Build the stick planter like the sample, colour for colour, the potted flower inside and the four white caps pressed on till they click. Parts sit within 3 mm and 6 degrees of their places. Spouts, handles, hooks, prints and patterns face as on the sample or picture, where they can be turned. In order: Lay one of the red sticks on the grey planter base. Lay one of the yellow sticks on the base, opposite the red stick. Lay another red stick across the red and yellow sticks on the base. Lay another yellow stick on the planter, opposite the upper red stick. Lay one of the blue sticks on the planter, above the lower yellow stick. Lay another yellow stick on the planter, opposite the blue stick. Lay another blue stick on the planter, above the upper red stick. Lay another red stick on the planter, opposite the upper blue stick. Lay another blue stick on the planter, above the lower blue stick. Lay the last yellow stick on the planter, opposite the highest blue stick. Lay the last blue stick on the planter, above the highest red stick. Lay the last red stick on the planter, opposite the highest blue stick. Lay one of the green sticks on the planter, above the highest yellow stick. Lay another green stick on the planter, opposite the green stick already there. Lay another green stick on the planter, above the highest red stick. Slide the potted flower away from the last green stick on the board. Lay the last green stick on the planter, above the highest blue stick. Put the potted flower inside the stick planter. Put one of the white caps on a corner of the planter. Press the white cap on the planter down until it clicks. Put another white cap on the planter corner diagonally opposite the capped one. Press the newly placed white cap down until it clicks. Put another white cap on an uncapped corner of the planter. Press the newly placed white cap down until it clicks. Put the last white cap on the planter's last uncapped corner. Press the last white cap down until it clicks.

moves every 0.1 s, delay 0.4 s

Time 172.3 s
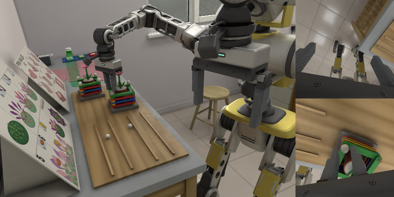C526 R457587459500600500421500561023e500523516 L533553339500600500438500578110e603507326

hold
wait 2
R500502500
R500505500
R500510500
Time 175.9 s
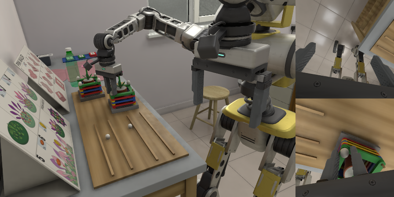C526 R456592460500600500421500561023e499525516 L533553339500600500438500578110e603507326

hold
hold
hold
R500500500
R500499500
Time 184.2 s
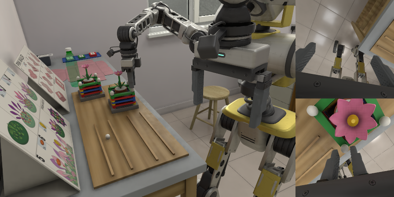C526 R478588466500600500513500599023e513521528 L533553339500600500438500578110e603507326

hold
R500502500
R500504500
R500508500
R500513500
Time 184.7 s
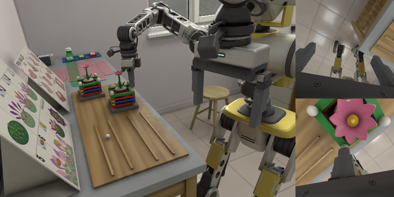C526 R478588466500600500513500599000e513521528 L533553339500600500438500578110e603507326

R500519500
R500523501
R500524501
R500521501
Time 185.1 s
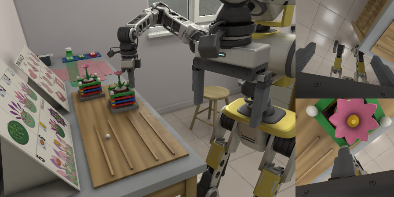C526 R478588466499600500513500599000e513521528 L533553339500600500438500578110e603507326

R500511501
R500500501
R500497500
hold
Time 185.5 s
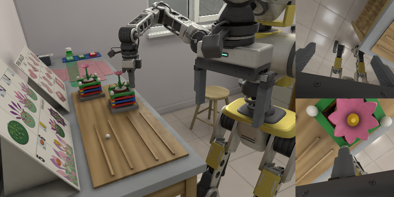C526 R478589466498600500514501599000e513521528 L534553339500600500438500578110e603507326

hold
hold
R500500500500500500523
hold
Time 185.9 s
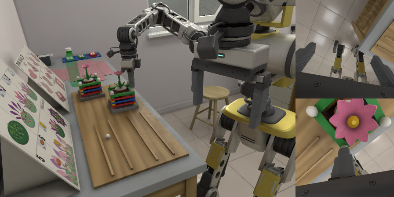C526 R478588466500600500513500599000e513521528 L533553339500600500438500578110e603507326

hold
hold
R499501500
R499509500
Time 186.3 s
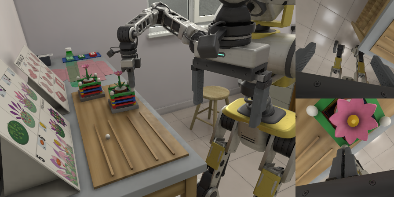C526 R478588466500600500513500599019e513521528 L533553339500600500438500578110e603507326

R500516500
R501513500
hold
hold
hold
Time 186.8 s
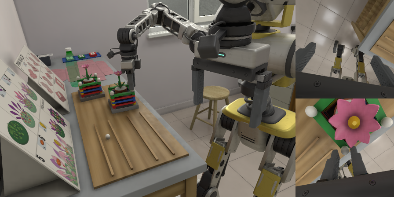C526 R478590466500600500513500599023e513522528 L533553339500600500438500578110e603507326

R500500501500500500477
hold
R500500500
hold
hold
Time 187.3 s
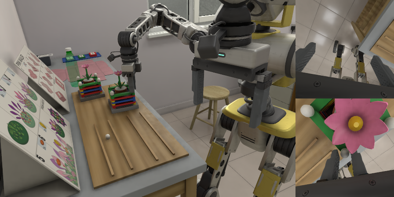C526 R478593466500600500513500599023e512523528 L533553339500600500438500578110e603507326

hold
R500499500
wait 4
R500498500
hold
hold
R500498500500500500510
R500498500500500500508
hold
hold
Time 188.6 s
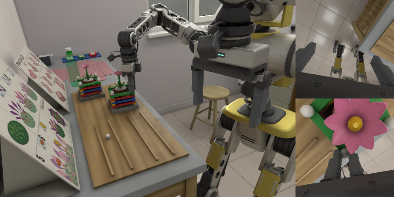C526 R478593466500600500513500599015e512523528 L533553339500600500438500578110e603507326

R500501500
hold
R500491499
R499474496
R496471488
R492485478e485492483
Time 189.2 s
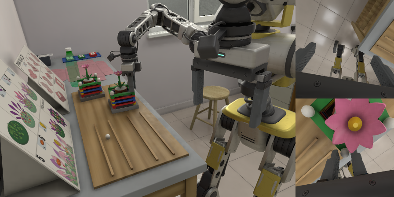C526 R478592466500600500513500599023e512522528 L533553339500600500438500578110e603507326

R489497471500500500500e482482472
R488500467e483476465
R486507459
R483516451
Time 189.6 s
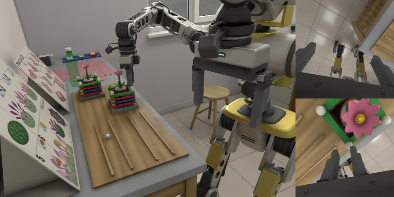C526 R477583462500600500513500599023e511521527 L533553339500600500438500578110e603507326

R480523446
R480525444
R480526443e477509439
R480527444e479519442
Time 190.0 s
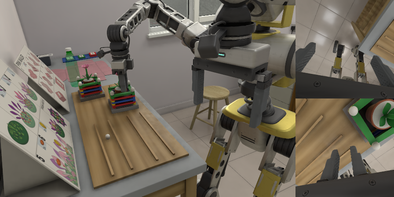C526 R471585447500600501513499599023e503512512 L533553339500600500438500578110e603507326

R483528453e482526453
R487526465e488524466
R492517481
R496506493
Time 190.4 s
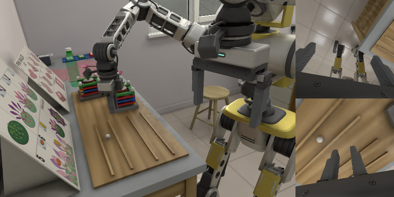C526 R462596423501600501513499599023e491510485 L533553339500600500438500578110e603507326

hold
R499500501
hold
hold
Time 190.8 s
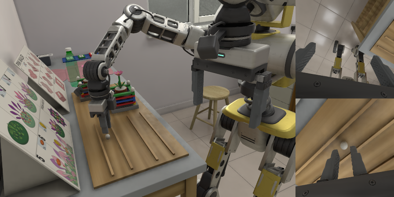C526 R457605410500600500513500599023e486520469 L533553339500600500438500578110e603507326

hold
hold
R499501501
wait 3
R501510499
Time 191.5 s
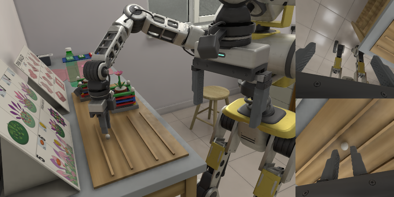C526 R457605410500600500513500599023e486520469 L533553339500600500438500578110e603507326

R501520499
R500520500
R500513500
R500506500
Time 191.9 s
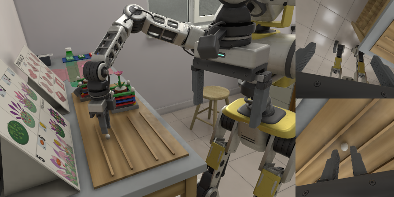C526 R457606410500600500513500599023e485520469 L533553339500600500438500578110e603507326

R500502500
hold
hold
hold
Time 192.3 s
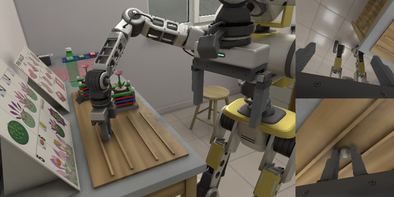C526 R457613410500600500513500599023e484523467 L533553339500600500438500578110e603507326

hold
R500500499
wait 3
R501500500500500500477
hold
R500500500
hold
hold
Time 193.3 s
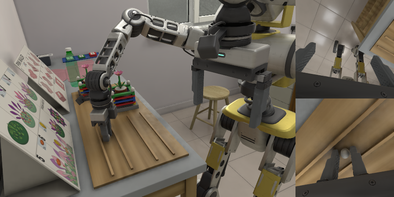C526 R457613410500600500513500599023e484523467 L533553339500600500438500578110e603507326

hold
hold
hold
R500498500
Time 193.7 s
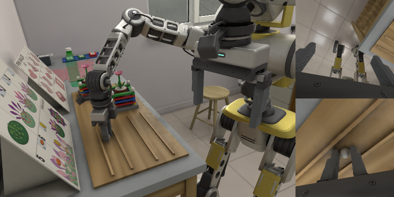C526 R457613410500600500513500599018e484523467 L533553339500600500438500578110e603507326

R500494500
R499483506
R498468515
R496462529
R495466543e507489547
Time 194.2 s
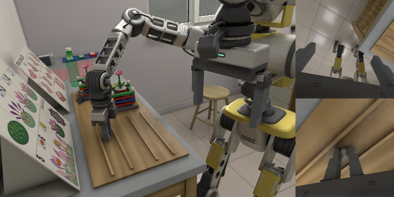C526 R457613410500600500513500599015e484523467 L533553339500600500438500578110e603507326

R494472552
R493477556
R493479557
R493479557
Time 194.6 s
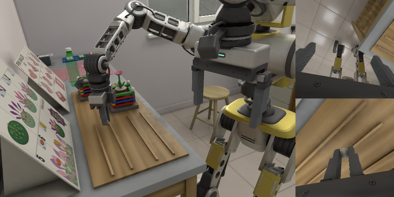C526 R456599419499600500513501599015e487517475 L533553339500600500438500578110e603507326

R493479557
R493479557e517521544
R492481558e516530541
R492486559
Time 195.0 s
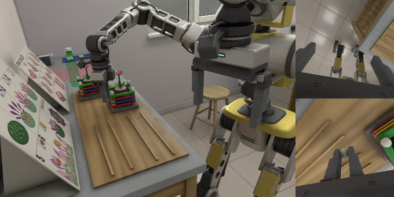C526 R454589443500600499513501599015e492516499 L533553339500600500438500578110e603507326

R493496551
R496510536
R497514521
R498508509
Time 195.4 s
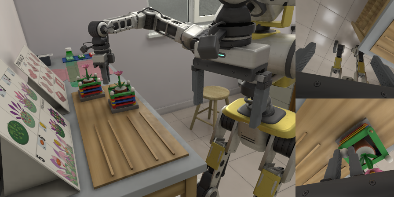C526 R451580467500600499513501599015e501526518 L533553339500600500438500578110e603507326

hold
hold
R500501500
hold
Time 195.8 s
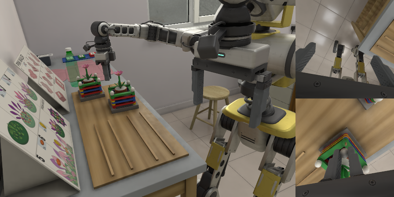C526 R450584481500600499513501599015e504542527 L533553339500600500438500578110e603507326

R500500500
R500505500
R500515500
R500519500
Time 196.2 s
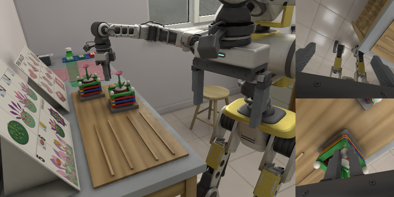C526 R450584481500600500513500599015e504543527 L533553339500600500438500578110e603507326

R500515500
R500510500
R500509500
R500506500
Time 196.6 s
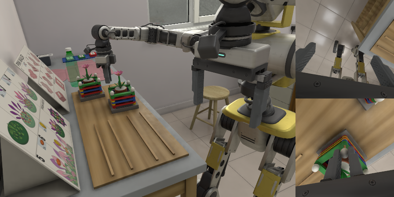C526 R450588481500600500513500599015e504545527 L533553339500600500438500578110e603507326

R500503500
hold
hold
R500502500500500500510
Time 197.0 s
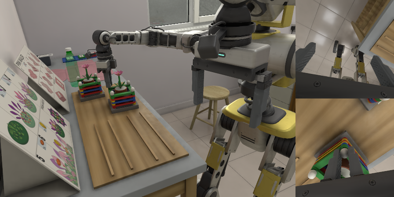C526 R450592481500600500513500599015e504549527 L533553339500600500438500578110e603507326

R500502500500500500508
hold
hold
R500494500
R500485500
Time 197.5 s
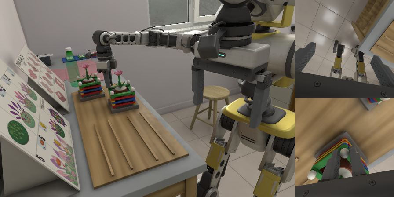C526 R450593481500600500513500599025e504550527 L533553339500600500438500578110e603507326

R500483500
hold
R500498500
hold
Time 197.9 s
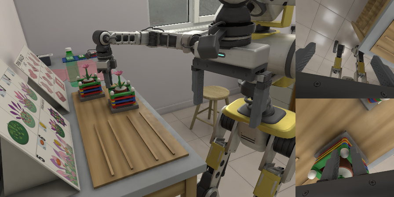C526 R450591481500600500513500599023e504550527 L533553339500600500438500578110e603507326

hold
R500500500500500500477
hold
hold
hold
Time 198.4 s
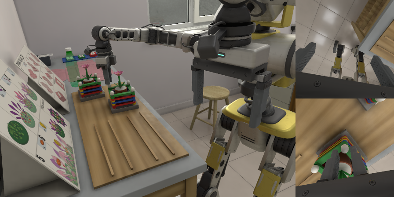C526 R450588481500600500513500599023e504547527 L533553339500600500438500578110e603507326

R500501500
R500502500
R500506500
R500511500
R500516500
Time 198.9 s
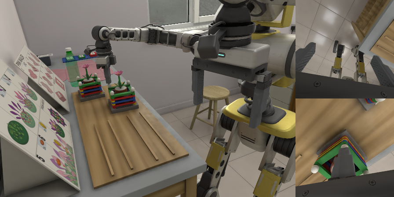C526 R450588481500600500513500599000e504546527 L533553339500600500438500578110e603507326

R500522500
R500524500
hold
R500517500
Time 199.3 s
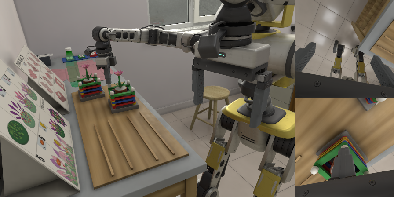C526 R450588481499600500513500599000e504548527 L533553339500600500438500578110e603507326

R500504500
R500498500
R500497500
hold
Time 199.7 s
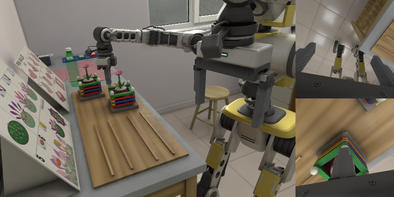C526 R450589481497600500513500599000e504549527 L534553339500600500438500578110e603507326

hold
hold
R500500500500500500523
hold
